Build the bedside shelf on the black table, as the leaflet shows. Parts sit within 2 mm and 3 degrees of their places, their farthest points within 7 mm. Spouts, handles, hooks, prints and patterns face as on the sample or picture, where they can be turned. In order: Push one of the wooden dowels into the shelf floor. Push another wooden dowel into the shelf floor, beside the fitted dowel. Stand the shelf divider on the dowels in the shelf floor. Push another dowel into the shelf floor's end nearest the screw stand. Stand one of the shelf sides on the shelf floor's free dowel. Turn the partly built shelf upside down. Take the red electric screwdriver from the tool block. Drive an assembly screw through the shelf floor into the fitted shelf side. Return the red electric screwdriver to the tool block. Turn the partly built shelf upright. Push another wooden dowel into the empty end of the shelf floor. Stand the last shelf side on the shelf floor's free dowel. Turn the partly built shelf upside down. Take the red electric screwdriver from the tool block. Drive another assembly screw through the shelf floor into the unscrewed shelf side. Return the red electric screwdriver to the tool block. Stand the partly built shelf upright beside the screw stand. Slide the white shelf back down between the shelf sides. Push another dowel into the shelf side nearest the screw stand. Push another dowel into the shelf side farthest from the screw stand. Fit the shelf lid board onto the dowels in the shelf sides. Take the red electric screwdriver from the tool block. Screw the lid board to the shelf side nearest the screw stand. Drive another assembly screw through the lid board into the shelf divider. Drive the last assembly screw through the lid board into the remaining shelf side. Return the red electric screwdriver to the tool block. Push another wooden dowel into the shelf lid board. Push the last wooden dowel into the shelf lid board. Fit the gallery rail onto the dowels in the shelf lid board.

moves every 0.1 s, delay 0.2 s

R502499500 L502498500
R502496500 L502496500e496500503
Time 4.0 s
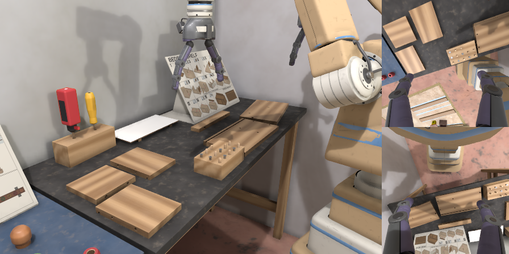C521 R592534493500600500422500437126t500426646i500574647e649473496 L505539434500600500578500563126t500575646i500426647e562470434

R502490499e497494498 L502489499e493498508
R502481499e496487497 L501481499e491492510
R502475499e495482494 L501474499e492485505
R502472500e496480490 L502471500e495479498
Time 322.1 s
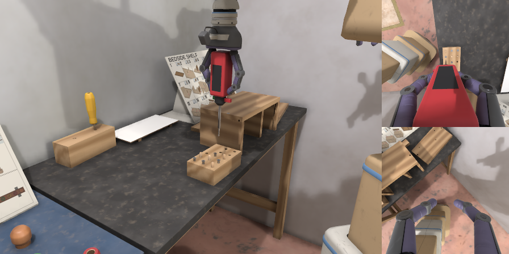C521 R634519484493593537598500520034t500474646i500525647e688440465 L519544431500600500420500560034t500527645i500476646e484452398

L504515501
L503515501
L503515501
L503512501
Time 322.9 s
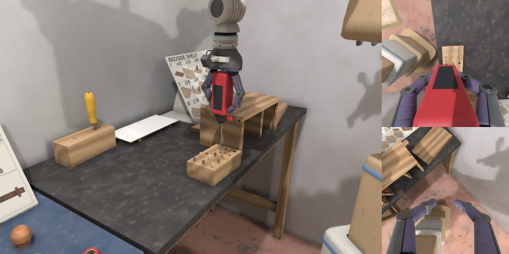C521 R634519484493593537598500520034t500474646i500525647e688440465 L520557432500600500420500560034t500527645i500476646e487459402

hold
hold
hold
hold
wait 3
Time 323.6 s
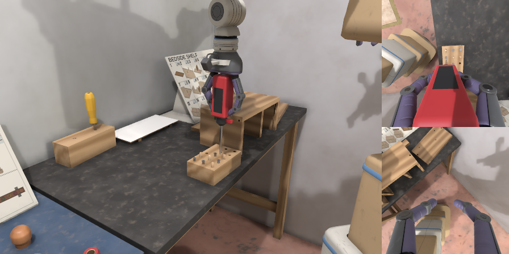C521 R634519484493593537598500520034t500474646i500525647e688440465 L520558433500600500420500560034t500527645i500476646e487460402

L500498498
L499498498
L499499497499500500500
L499500497
L499501498499499500500
L500501499
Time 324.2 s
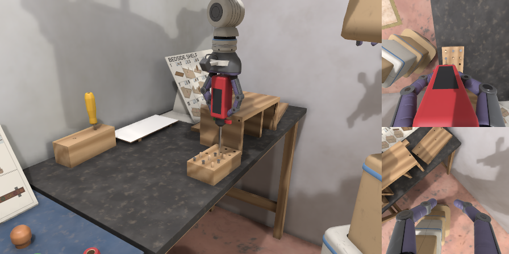C521 R634519484493593537598500520034t500474646i500525647e688440465 L519558432500600499420501560034t500527645i500476646e486460402

L501501499
L501502499
L501502499
L502502499
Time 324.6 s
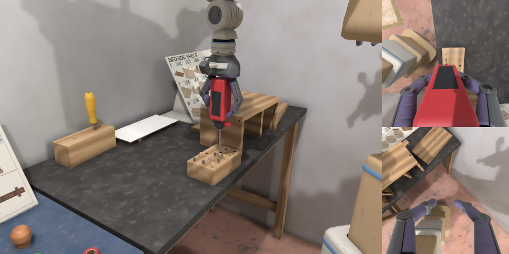C521 R634519484493593537598500520034t500474646i500525647e688440465 L519560432500600498420501560034t500527645i500476646e487461402

L502502499
L501501499
hold
hold
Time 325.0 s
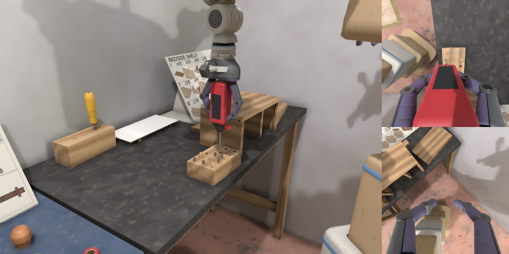C521 R634519484493593537598500520034t500474646i500525647e688440465 L519562432500600498420501560034t500527645i500476646e487462402

hold
hold
L501496499
L501493499
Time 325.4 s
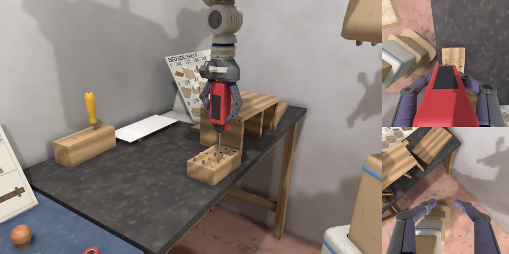C521 R634519484493593537598500520034t500474646i500525647e688440465 L519562432500600498420501560034t500527645i500476646e487462402

L502489499
L502485499
L502480499
L501476499
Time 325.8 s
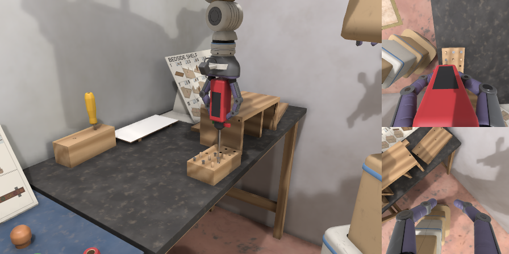C521 R634519484493593537598500520034t500474646i500525647e688440465 L519559432500600498420501560034t500527645i500476646e486460402

L501475499
L501475499e498485498
Re499501500 L501478500e500487499
L501484499e500491500
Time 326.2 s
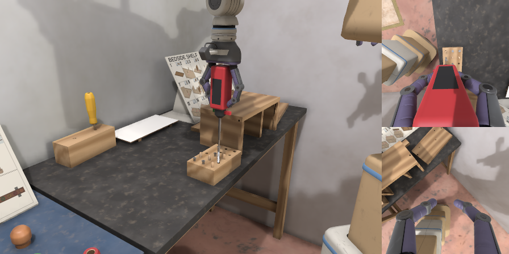C521 R634519484493593537598500520034t500474646i500525647e688441465 L519549432500600499420501560034t500527645i500476646e485455400

L502491499500500500500
L502495499
hold
hold
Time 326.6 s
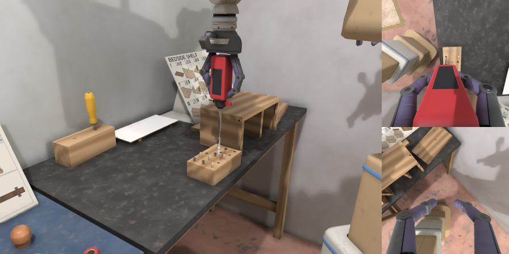C521 R634519484493593537598500520034t500474646i500525647e688440465 L519546432500600499420501560034t500527645i500476646e485453399

R497502496497503502500t500494500i500506500e498500500 L507495500500501500500
R492507492494506505500t500482500i500518500e495497499 L516491502
R484515486489511509500t500471500i500529499e494501500 L528486504500503500500
R477521481485515512500t500468500i500533499e493506501 L538482505500504500500e520483530
R469528476480519514500e492520503 L548478506500505500500e529478537
